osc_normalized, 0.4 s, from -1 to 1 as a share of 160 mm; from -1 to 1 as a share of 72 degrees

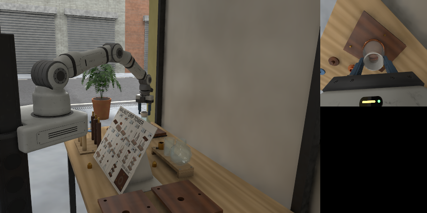R 778 89 862, 0 -1 -100, 27 -96 1, 57. Base. Camera -542 -984 1293, 79 57 -22, 59 -81 3

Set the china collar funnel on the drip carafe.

[0.001, 0.000, -0.004, 0.000, 0.000, 0.000, -0.34, 0.000, 0.000, 0.000]
